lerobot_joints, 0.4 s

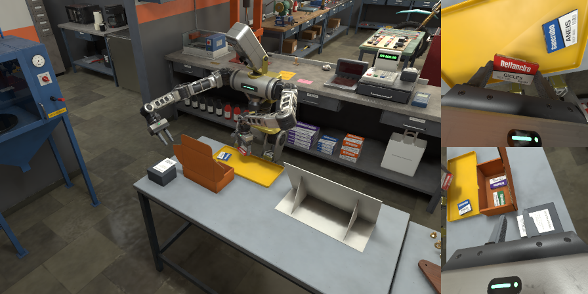R joints 77 30 -65 40 112 -88 -84, 598 -192 1002, -1 70 -72, 100 2 0, 34. L joints 91 30 -115 130 74 -71 80, 275 88 888, 0 0 -100, -38 -92 0, 83. Torso joints 446. Base. Camera 1460 919 1883, -63 -54 -56, -64 77 -3
{"right_j1.pos": 76.7, "right_j2.pos": 29.7, "right_j3.pos": -64.9, "right_j4.pos": 39.8, "right_j5.pos": 112.2, "right_j6.pos": -87.5, "right_j7.pos": -83.8, "right_grip.pos": 31, "left_j1.pos": 90.7, "left_j2.pos": 30.2, "left_j3.pos": -114.9, "left_j4.pos": 130.4, "left_j5.pos": 74.0, "left_j6.pos": -71.2, "left_j7.pos": 80.1, "left_grip.pos": 76, "t1.pos": 446.1, "forward.pos": 0.0, "left.pos": 0.0, "turn_left.pos": 0.0}

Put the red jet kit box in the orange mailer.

{"right_j1.pos": 76.7, "right_j2.pos": 29.6, "right_j3.pos": -64.9, "right_j4.pos": 39.7, "right_j5.pos": 112.2, "right_j6.pos": -87.5, "right_j7.pos": -83.9, "right_grip.pos": 31, "left_j1.pos": 95.5, "left_j2.pos": 25.2, "left_j3.pos": -111.1, "left_j4.pos": 118.8, "left_j5.pos": 85.3, "left_j6.pos": -71.3, "left_j7.pos": 53.9, "left_grip.pos": 72, "t1.pos": 446.5, "forward.pos": 0.1, "left.pos": 0.0, "turn_left.pos": 0.0}
